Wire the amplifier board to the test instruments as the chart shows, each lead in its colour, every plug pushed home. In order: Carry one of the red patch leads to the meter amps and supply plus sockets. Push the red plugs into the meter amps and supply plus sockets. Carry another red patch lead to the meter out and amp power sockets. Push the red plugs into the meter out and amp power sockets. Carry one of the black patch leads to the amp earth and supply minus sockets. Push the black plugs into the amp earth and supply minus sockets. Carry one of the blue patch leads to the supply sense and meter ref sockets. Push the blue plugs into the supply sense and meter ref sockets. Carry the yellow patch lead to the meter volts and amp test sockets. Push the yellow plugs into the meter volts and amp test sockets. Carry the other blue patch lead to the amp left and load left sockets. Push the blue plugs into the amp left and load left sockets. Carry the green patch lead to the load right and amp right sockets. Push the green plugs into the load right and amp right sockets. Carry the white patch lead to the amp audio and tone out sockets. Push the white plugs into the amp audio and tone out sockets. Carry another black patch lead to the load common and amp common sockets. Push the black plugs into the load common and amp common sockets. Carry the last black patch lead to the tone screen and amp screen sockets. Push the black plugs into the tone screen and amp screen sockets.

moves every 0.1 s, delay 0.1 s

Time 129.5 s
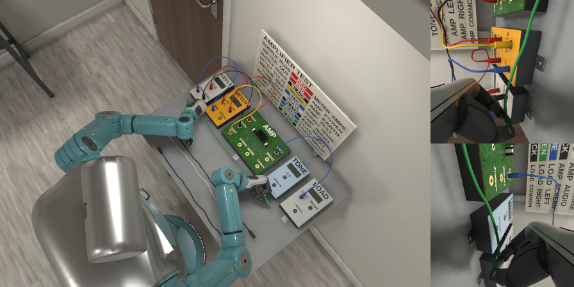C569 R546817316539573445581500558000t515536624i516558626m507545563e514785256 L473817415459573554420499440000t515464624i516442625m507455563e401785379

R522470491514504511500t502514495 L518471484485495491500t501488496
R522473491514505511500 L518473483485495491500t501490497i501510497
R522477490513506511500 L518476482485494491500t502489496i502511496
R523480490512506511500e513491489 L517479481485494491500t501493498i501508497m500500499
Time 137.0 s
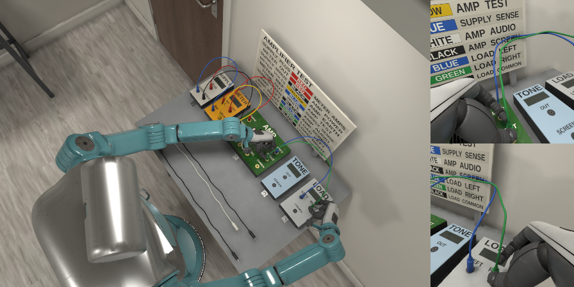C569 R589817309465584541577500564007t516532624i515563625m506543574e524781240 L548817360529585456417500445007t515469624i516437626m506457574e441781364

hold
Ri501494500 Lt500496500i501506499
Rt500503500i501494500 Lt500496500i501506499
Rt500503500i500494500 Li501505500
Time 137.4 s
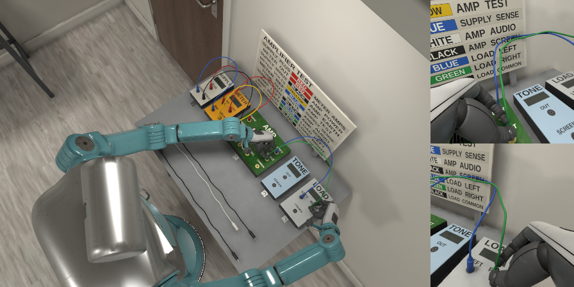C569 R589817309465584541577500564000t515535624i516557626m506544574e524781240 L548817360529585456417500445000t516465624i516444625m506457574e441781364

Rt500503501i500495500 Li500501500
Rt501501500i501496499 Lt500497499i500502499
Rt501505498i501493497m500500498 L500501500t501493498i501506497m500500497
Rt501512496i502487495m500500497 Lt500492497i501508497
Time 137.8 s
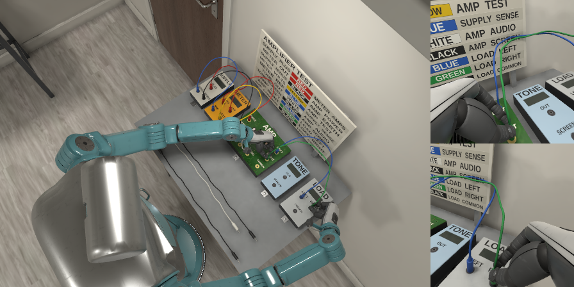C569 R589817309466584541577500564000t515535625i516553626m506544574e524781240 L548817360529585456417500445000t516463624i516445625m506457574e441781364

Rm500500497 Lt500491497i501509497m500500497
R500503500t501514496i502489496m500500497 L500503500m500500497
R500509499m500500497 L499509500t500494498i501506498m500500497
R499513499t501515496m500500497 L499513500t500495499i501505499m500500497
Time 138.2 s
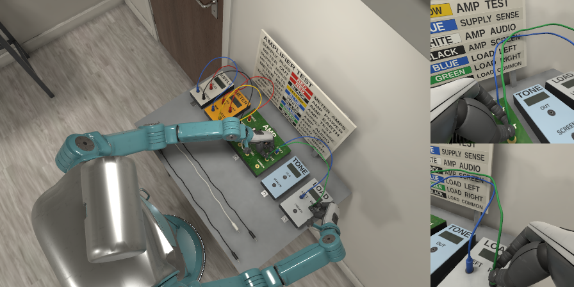C569 R589817309466584541577500564000t515535625i517550625m506544570e524781240 L549817360530585456417500445000t516462624i516446625m506456569e441781364

R498516499 L498515501i501506498m500500497
R498517499t500512497i501493497m500500497 L498515501m500500497
R498517498 L497515500t499494498m500499498
L497514500
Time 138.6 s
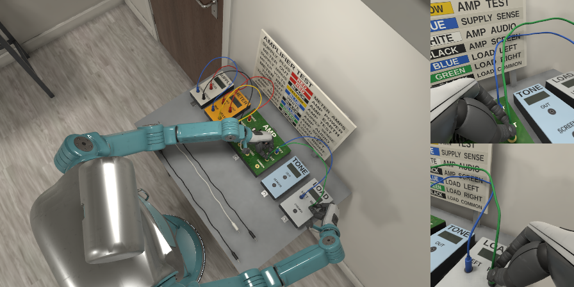C569 R589817308466584542577498564000t518534625i517549625m506544567e524780240 L548819360531584456417501445000t517463624i517447625m506456566e441781363

hold
Lm500500501
hold
hold
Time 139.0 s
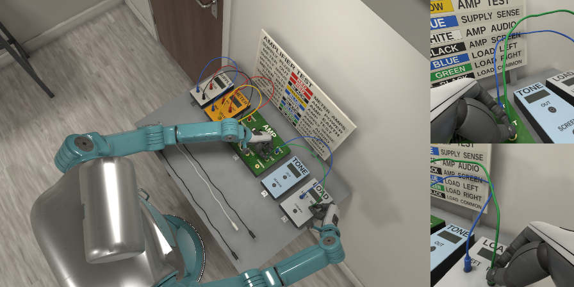C569 R589818308466584543577498564000t518534626i517549625m506544566e525780240 L548819360531584456417501445000t517463624i517447625m506455566e440782363

hold
hold
hold
hold
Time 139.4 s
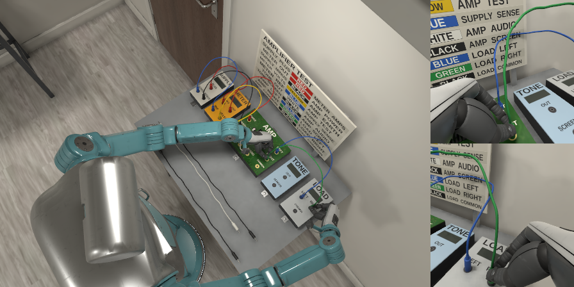C569 R589818308466584543577498564000t518534626i517549625m506544566e525781240 L548819360531584456417501445000t517463624i517447625m506456566e440782363

hold
hold
hold
hold
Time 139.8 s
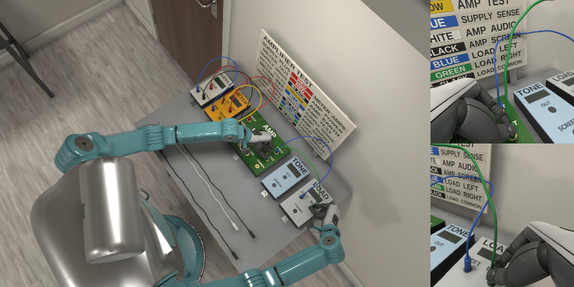C569 R589818308466584543577498564000t518534626i517549625m506544566e524781240 L548819360531584456417501445000t517463624i517447625m506456566e440782363

hold
hold
hold
hold
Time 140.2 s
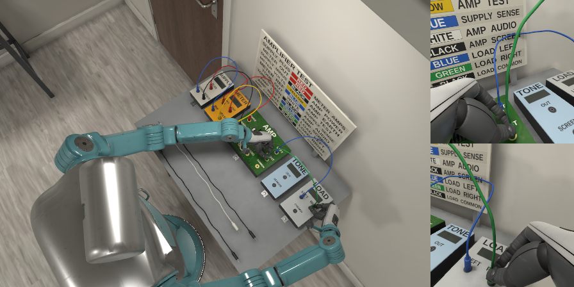C569 R589818308466584543577498564000t518534626i517549625m506544566e524781240 L548819360531584456417501445000t517463624i517447625m506456566e440782363

hold
hold
R498516499
R499516500
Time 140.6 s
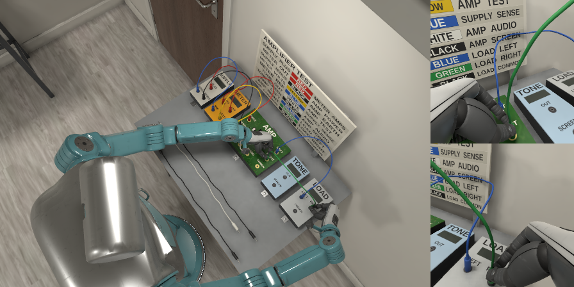C569 R590818308466584543577498564000t519534626i517549625m506544566e524781240 L548819360531584456417501445000t517463624i517447625m506456566e440782363

R499516499
hold
hold
R497511500
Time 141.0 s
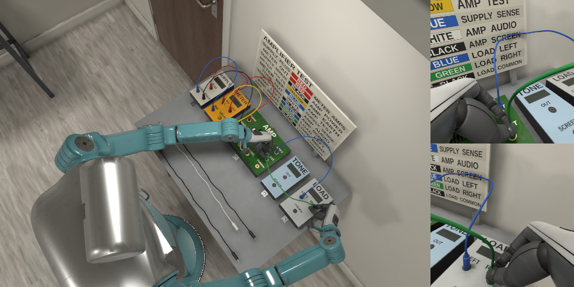C569 R590819308466584542577499564000t519534626i517548625m506544566e525780240 L548819360531584456417501445000t517463624i517447625m506456566e440782363

R497511501
R498511502
hold
hold
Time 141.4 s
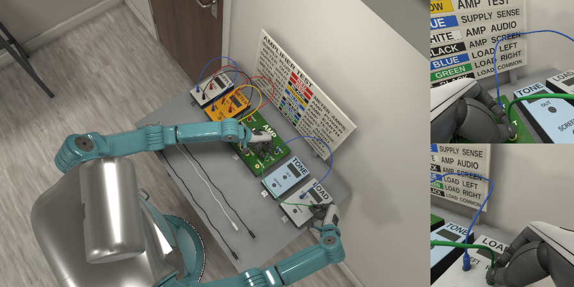C569 R590819308466584542577499564000t519534626i517548625m506544566e525780241 L548819360531584456417501445000t517463624i517447625m506456566e440782363

hold
R499505500t497512497i501495498m500500501 L500505500t499495499i501504499m500500501
R500501500t497506498i500502500m500500504 L500501501t499499500i500499500m500501503
R500500500t496500499i498512502m500500506 L500500501t498503500i499494500m500500504
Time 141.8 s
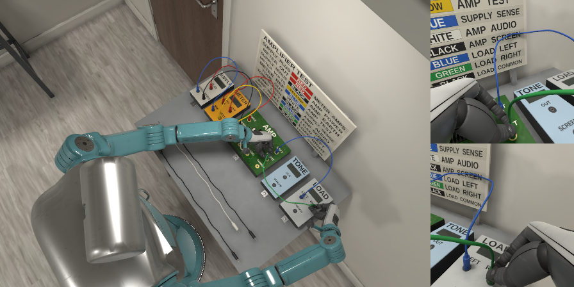C569 R590819308465584541577500564000t519534626i517549625m506544566e525780241 L548819360530585456417501445000t517463624i517446625m506456567e440782364

R499498500t497498499i498515502m500500506 L500499500t498505500i498492500
R498494501t497497499i498516501m500500505 L501494498t498505500i498493500m500500502
R497489503 L503488497i499496500m500500502
R497485504t500499500i500504499 L504485497t500501500i500499500m500500502
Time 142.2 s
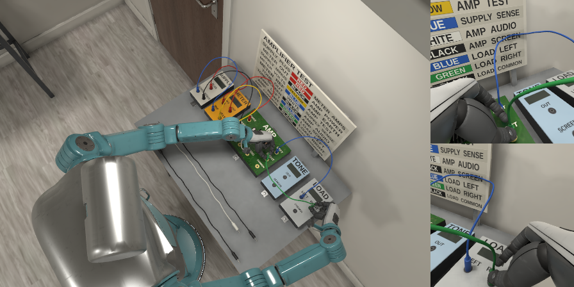C569 R589816309466585541577500564007t515532624i515563627m506544574e525780240 L548816360529585456417500445006t515468624i515439625m506456571e441781364

R497484505i500498499 L505485498m500500502
R500485506i500497499 L507485499m500500502
R503486508 L508485501
R506487509 L510487503m500501501
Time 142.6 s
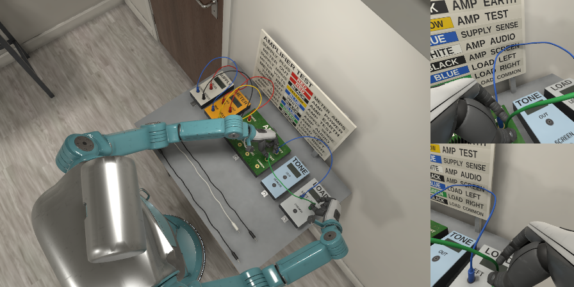C569 R589809311466585541577500564006t515532625i515562626m506544574e526779241 L551809360529585456417500445006t515468624i516438625m506456573e444778364

R508488510 L512488504
R510489510 L513490505
R510491510 L512492507
R510494509 L511494507
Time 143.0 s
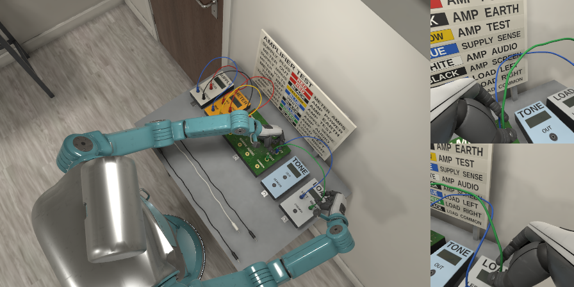C569 R593805315465584541576500564006t515532625i515562625m506544574e529775245 L556805361529585456417500445006t515468624i516439625m506457574e448774364

R509496507 L509495506
R505498504 L505498504
L502499501
hold
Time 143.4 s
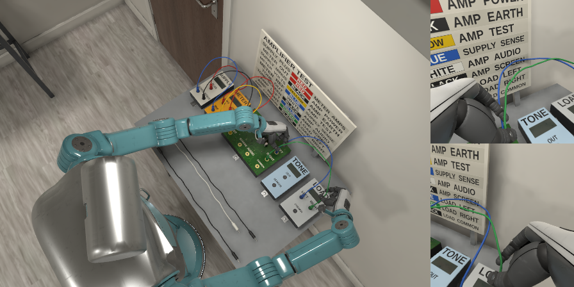C569 R595803318465584541576500565006t515532625i515562625m506544574e531770248 L559804364529585456417500445006t515468624i516439625m506457574e452770364

hold
R504497492 L494498507
R507494483 L486494513500500499500
R504492478499502499500 L478492514501504496500e476511520
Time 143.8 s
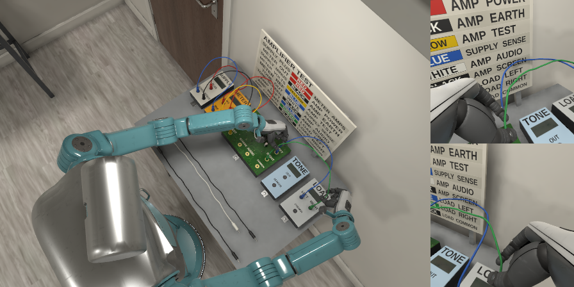C569 R597802314466585541577500564006t515532625i515562625m506544574e532769246 L556802366530585456417500445006t515468624i516439625m506457574e449771366

R498492477498504498500 L473492511503508492500
R490493480497505497500 L471495507504511490500
R484495485496505496500 L472496503504512488500
R477498488494506495500 L469498500506513488500
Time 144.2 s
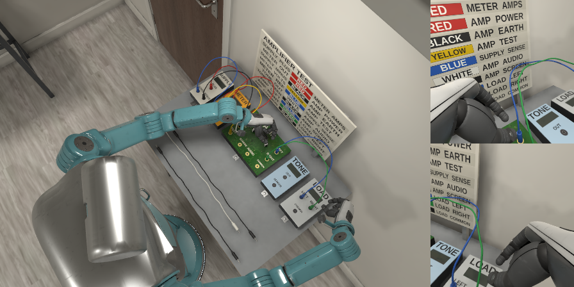C569 R595799306471587540580499560006t515532625i515562625m506544574e530775240 L546799369534583456411513456006t515468624i516439625m506457574e439776372

R471499489492506493500 L464500500508512489500
R462500490490505492500 L457501500511508491500
R457501491487504490500 L452502500513503495500
R456503493486503490500 L451503501515498500500
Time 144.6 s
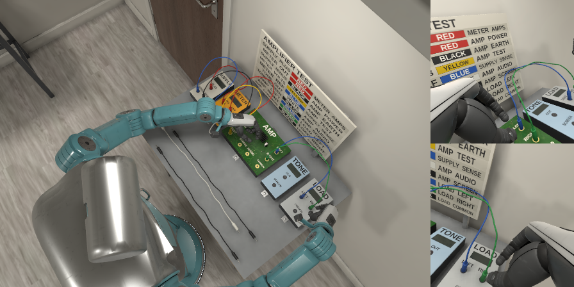C569 R581799301485594530585497553006t515532625i515562625m506544574e521785231 L530799370541584463410532471006t515468624i516439625m506457574e420782377

R459504495486501491500 L454505503515495504500
R464506497486500492500 L459506505515492506500
R467507499487499492500 L462507505514490508500
R469507500488499492500 L465507506513490509500
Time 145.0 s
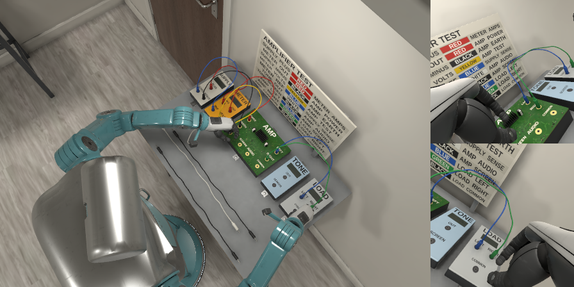C569 R563802298501600508585495552006t515532625i515562625m506544574e513791225 L508802372537592490410533470006t515468624i516439625m506457574e399786378

R471508500488499493500 L467507508513490510500
R472508500488499494500 L468507509513489510500
R473508500489499493500 L468508509513489511500
R474509501489498493500 L469508509513490511500
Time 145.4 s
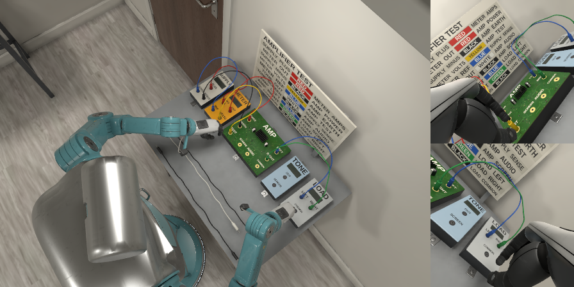C569 R553804297511599493584494554006t515532625i515562625m506544574e510793226 L495805375526596510411527464006t515468624i516439625m506457574e393786377

R474509502489498493500 L469509510512490512500
R474510502489499493500 L469510510512490512500
R474511502488499493500 L470511511512491512500
R474511502488499493500 L470511511512491512500
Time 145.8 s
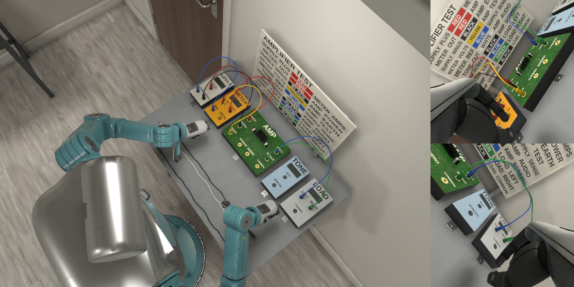C569 R541809297524594476582494557006t515532625i515562625m506544574e506795229 L479809381504595531413519455006t515468624i516439625m506457574e388787376

R475512502488499493500 L470512511512491513500
R475513501488499493500e485507512 L470513511512492514500
R475514502488500492500e478509513 L469514512512493514500
R475516502487500492500e474509513 L469515512513494513500
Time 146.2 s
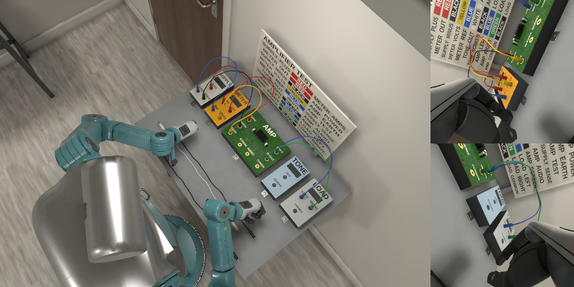C569 R530814297534585460581495558006t515532625i515562625m506544574e500798234 L465814386482586547416511448006t515468624i516439625m506457574e385787375

R475517502487499492500e474508512 L470517512513495513500
R476518502487499492500e475508511 L470519511512495514500
R477520501486500492500e471507511 L471521511512496514500
R478523501485501492500e466507511 L473523511513497513500
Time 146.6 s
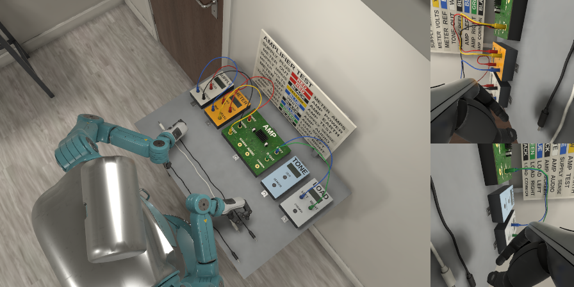C569 R522820297543573447580496560006t515532625i515562625m506544574e491801237 L453820391464573558418505443006t515468624i516439625m506457574e382786374

R480524501485500492500e465505510 L475524509512498512500
R485522501488500493500e471503508 L481522506510499510500
R490518500491500495500e478501506 L488518504507500508500
R495511499495500498500e487501503 L495511501504500504500
